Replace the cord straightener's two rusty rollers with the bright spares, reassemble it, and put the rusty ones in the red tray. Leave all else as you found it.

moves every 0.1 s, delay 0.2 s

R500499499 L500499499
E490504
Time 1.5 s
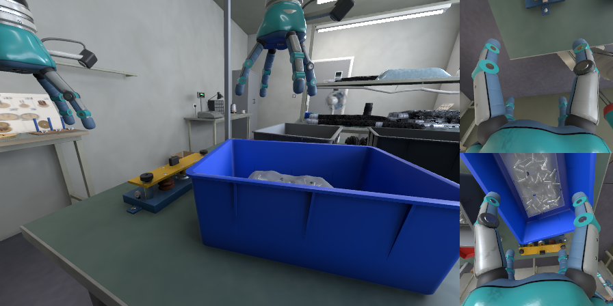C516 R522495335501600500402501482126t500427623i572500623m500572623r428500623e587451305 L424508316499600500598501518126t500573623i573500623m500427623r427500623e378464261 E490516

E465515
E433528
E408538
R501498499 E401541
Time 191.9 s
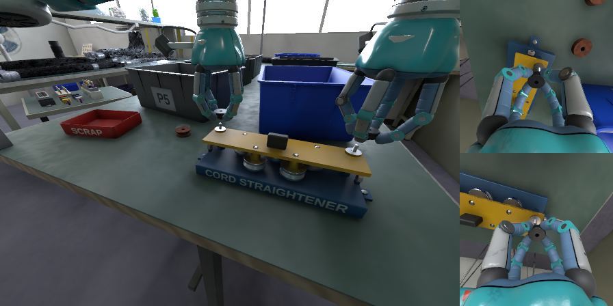C532 R549527306499600499562500422020t500484622i518500622m500518622r484500622e607468261 L496527327500600499435501576020t500517622i517500622m500483622r483500622e423482324 E522532

R500498499
hold
R500499499
R498502500 L499501500
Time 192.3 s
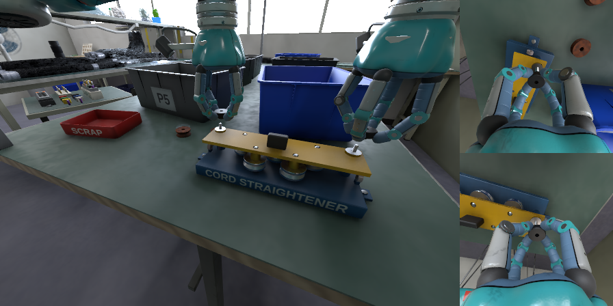C532 R549527306499600500563500422020t500484622i518500622m500518622r484500622e606468261 L496527327501600499435501576020t500517622i517500622m500483622r483500622e423482324 E522532

R497505500 L497504501
R498505500e498500501 L497505501
R499504499 L499504499
R500503499 L500503499
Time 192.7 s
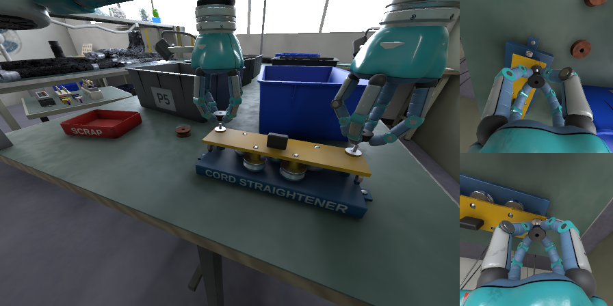C532 R549529306499600500563500422020t500484622i518500622m500518622r484500622e606469262 L495529328501600499435501576020t500517622i517500622m500483622r483500622e423483324 E522532

R500503499 L500503499
R500502500 L500502500
R499502499 L500502499
hold
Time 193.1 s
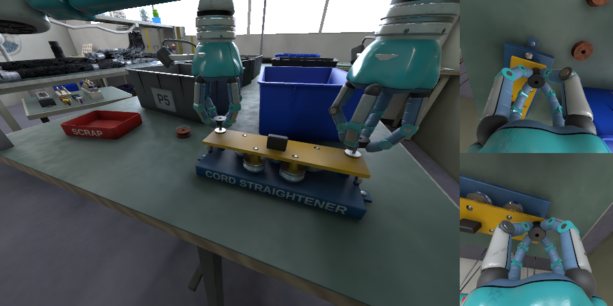C532 R549531306499600500562500422020t500484622i518500622m500518622r484500622e605469262 L495531327501600499435501576020t500517622i517500622m500483622r483500622e422484323 E522532

hold
hold
R500500499 L499500499
R500501499 L499501499
R500501499 L500501500t500476484i466499474r534499474
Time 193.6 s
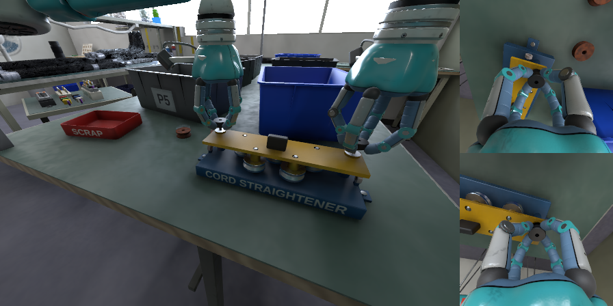C532 R549532306500600500562500422020t500484622i518500622m500518622r484500622e605470262 L495532327501600499435501576020t500517622i517500622m500483622r483500622e422484323 E522532

R499500500500503500500 L500500500500503500500i466499474r534499474
R499500500500522500500 L500499500501522500500i466499474r534499474
R500499499500542500500 L500500500501543500500i466499474r534499474
R499498500500553500500 L500499500500553500500i466499474r534499474
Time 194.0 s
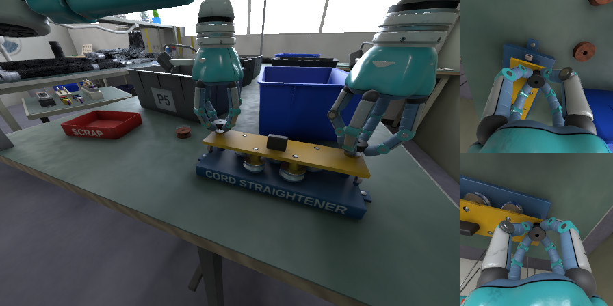C532 R549533306499600500561500421020t500484622i518500622m500518622r484500622e605470262 L495533327501600499436501577020t500517622i517500622m500483622r483500622e422485323 E522532

R499498500500555500500e500499500 L500499500500555500500i466499474r534499474
R499498499500555500500 L500499500500554500500i466498474r534498474
R499498499500554500500 L500499500501554499500i466498474m500536472r534498474
R499498499499555501500 L500499500501555499500i466498474r534498474
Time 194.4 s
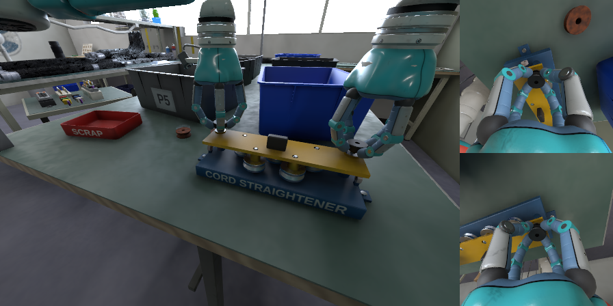C532 R549533306500600500496500400020t500484622i518500622m500518622r484500622e605471262 L495533327500600499501501600020t500517622i517500622m500483622r483500622e423483324 E522532

R499498499499555501500e500499500 L500499500500555500500i466498474r534498474
R498498499500555500500 L500499500500555500500i466498474r534498474
R498498499500555500500 L500499500501555499500i466498474r534498474
R498498499500554501500i466500474m501465474r534500475 L500499500501555499500i466498474r534498474
